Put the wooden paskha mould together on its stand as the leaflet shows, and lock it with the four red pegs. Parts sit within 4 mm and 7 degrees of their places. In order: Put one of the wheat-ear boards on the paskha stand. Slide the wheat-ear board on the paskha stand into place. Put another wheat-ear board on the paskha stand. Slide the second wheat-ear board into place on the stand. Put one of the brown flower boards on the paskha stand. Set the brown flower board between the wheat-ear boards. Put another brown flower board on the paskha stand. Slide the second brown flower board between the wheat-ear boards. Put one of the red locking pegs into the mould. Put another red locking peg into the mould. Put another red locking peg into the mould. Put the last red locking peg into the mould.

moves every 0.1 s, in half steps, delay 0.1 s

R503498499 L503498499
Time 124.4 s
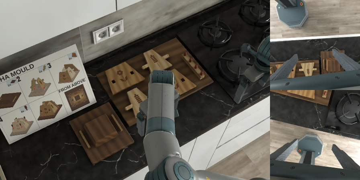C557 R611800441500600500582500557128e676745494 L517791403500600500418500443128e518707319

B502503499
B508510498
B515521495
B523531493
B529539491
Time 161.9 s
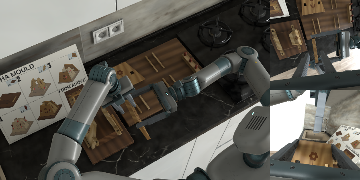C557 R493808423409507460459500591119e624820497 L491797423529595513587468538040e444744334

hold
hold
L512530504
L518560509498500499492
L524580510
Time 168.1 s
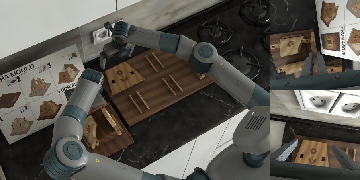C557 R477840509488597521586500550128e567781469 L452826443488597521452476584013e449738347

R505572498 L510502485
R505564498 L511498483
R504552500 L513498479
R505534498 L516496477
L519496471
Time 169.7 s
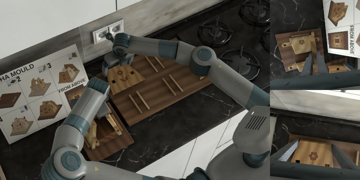C557 R477853509488597521586500550120e568788471 L457826434488597521452476584013e448738340

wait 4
L503498499500500500517
hold
hold
hold
R501484498507498504500 L504484496
R495462497517490511500 L509462491
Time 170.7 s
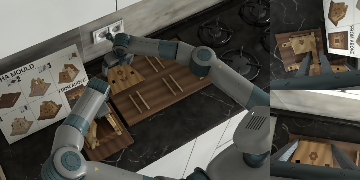C557 R477853509488597521586500550120e568788471 L457826434488597521452476584030e448738340

R487442491527482518500 L512442486500498500500
R484436483530472521500 L514436485500494500500
R481440475527468522500 L514444485499486497500
R481448470525464521500 L511460487497480492500
R481454470522462522500 L507474490496474489503
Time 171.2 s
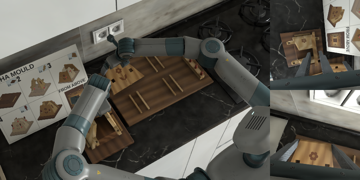C557 R473843507472589535578500563120e579781479 L459816432488597520448476582030e451734336

R484458470522462522500 L506480492495472488500
R487460471521462526500 L509482491495470488500
R491462469520464528500 L511480492497470487500
R496464469520464528500 L510480489497470487500
R497468470519464530500 L510480489496470489500
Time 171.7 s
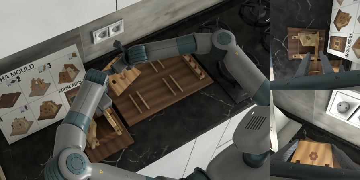C557 R470836501447576538559500581120e591780487 L460813430493598516431484570033e452732336

R499470470517464529500 L510480489495470488500
R503470472516464530500 L512480490495468488500
R506470474513464531500 L512478490496468487503
R510474476513464533500 L510478489497470487500
R513474478510464534500 L510478489497470487500
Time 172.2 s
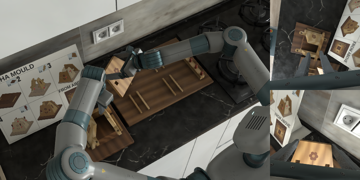C557 R469830496424558530537500593120e605786494 L461809429498599512416492553036e454730336

R515476479509464536500 L511478487496470489500
R517476484507464535500 L513476488495470488500
R520480487506464537500 L514474489495470488500
R521482490504466536500 L513474487496470487500
R522482491504466538500 L514472485496470487500
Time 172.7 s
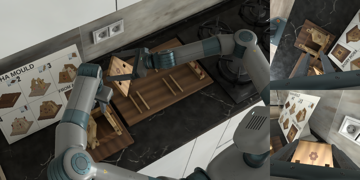C557 R472826492407536511512501599120e620798499 L463804426505599509406501535036e455728335

R530472477501466534500 L514470485497470487503
R543452454500468527500 L515468483496470489500
R548432426499470520500 L519464480496470489500e500500491
R545416402498476513500 L521460477495470488500e492510489
R532412386498480508500 L521454475496470487500e489512486
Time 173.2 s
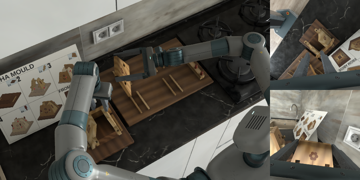C557 R478820486402518491491501600120e629800500 L465799424511599509402509516039e456727332

R521412378499484506500 L523450471496470487500e497504483
R512416377499486506500 L527444469496470487500
R507416374499486506500 L530438466496470489500
R504418372499486506500 L532432462495470488500
R501422369499486506500 L534432463495470488500
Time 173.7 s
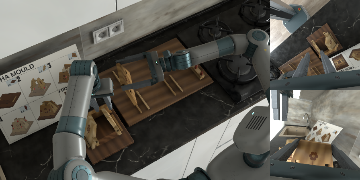C557 R482801460403513479479501598120e627796500 L470788417518598509402519492039e457726325

R498428365500486504500 L533434465496470487500e513488473
R496434364499488506500 L530436468496470487500e503500477
R495440361499486506500 L528440471496470487500e499506479
R493446358496484507500 L527442473496470487500e503502481
R492452360498482508500 L521454479496476489500e505496485
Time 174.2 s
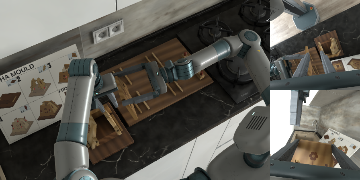C557 R481787433405509470470500595120e614795497 L476775411525596511408527471039e459725319

R492460360498482508500 L516470486498484495500e504496493
R495472384499486506500 Le502498501
R498484428
R501492467499496502500
hold
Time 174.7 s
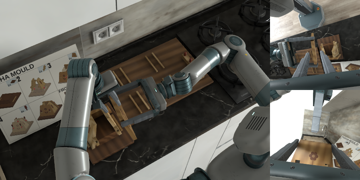C557 R479782410408506461461500592120e601798493 L478770409527595513412530462039e460725317

hold
hold
L513528502498502499500
L519558507496502498493
L524576510
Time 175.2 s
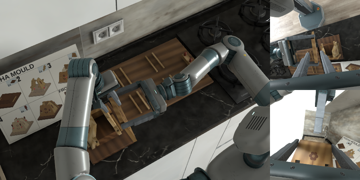C557 R479781409408505460460500592120e600797493 L478772409527595512412530462038e459725318

L524572510
L518548504
hold
hold
L505500498500500500468
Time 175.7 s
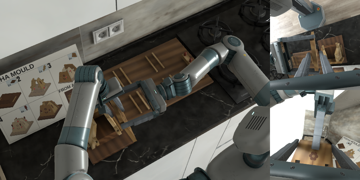C557 R479781409408505460460500592120e600797493 L481784411528595511412530462032e457727319

hold
hold
hold
hold
hold
R504498500500500500510
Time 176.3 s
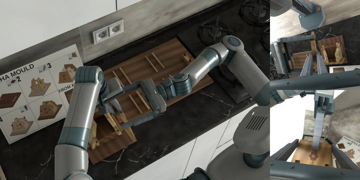C557 R479781409408505460460500592120e600797493 L482784411528595511412530462013e457727319

hold
R504498500
hold
R527496509 L501496498
R565496526 L494496495
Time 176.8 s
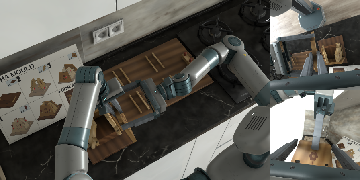C557 R480781409408505460460500592128e601797493 L482784411528595510412530462013e457727319

R589496538498504495492 L488498492502504501500
R584498538495512484500 L487500491502510501500
R562504529491518473488e549442513 L485504490502520501500
R540510522490524466500e521426502 L484510487500528500500
R528512521487528462491e508420497 L484514487499536502500
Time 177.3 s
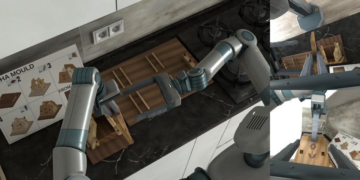C557 R493781416407513466467507594110e613793497 L479785409528596509410530469013e456729318

R527514522488530461500e504414493 L488518487499540502500
R531514522488530461491e503412490 L492520489501542503500
R535514524488528461500e504414487 L494522490502542501500
R535516524487528460491e505416485 L494524490502540501500
R536518527487528460500 L492526489501540503500
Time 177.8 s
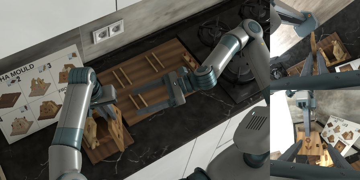C557 R499785421409538484493522597083e614773495 L476790407529596501404529498013e452734322

R538520528487530460490 L493528492501540503500
R541520530488530461500 L496530494501542503500
R545522531488530461491 L498534495499542502500
R548524533488528461500 L498534495500542500500
R553526538487528460491 L497536496502542501500
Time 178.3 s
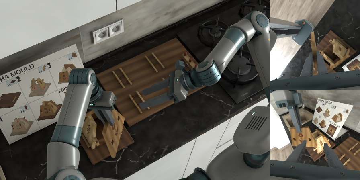C557 R506790428421561498520529594064e616759492 L474797406526596493407527526013e449737326

R556530539487528460500 L498536499502542501500
R561532544487530460491 L501538498501542503500
R565536548488530461500 L500538500501540503500
R569540555488530461490 L502538501501540503500
R574544557487528460500e526492502 L502538501500540500500
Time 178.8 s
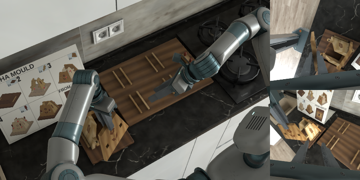C557 R518797437441581505547528584036e620754490 L473805405522597486419526552013e447739330

R579548562487528460495 L502538501500542500500
R583552566487528458500 L501538503500542500500
R588554571487530458500 L501538503501542503500
R589556572487530460500 L503538504501542503500e491518531
R589556572488530461500 L502538505501540503500
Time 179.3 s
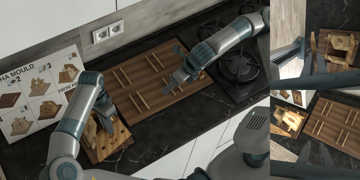C557 R534808451468595506569519570031e627755492 L473814406516597481437525574013e446742336

R588556571488528461500 L501540507502536501500
R587554568488528461500e526522511 L500544509500528500500
R583552566487528460500e521522511 L497550510
R570540553490524466500 L497546510
R547524532494516477500
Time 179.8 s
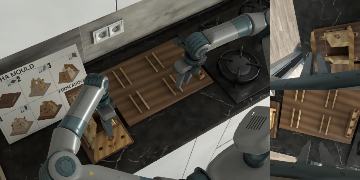C557 R551819465495600501585504553031e633760495 L472823408512597478451525584013e444746341

R522510513 L501512503
hold
hold
hold
hold
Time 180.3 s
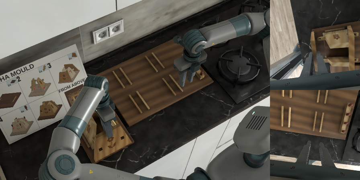C557 R553820467501600500586500550031e633760495 L472825409512597478452525584013e443746342

hold
L503496499
R502500501 L503494499
hold
hold
hold
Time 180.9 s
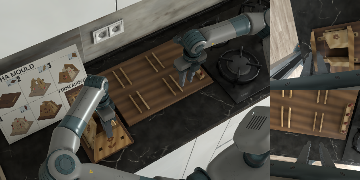C557 R553820467501600500586499550031e632760495 L472825409512597478452525584013e444746342

hold
L501502503502500501500
L499506506
L496506509
L495504511
L495500511
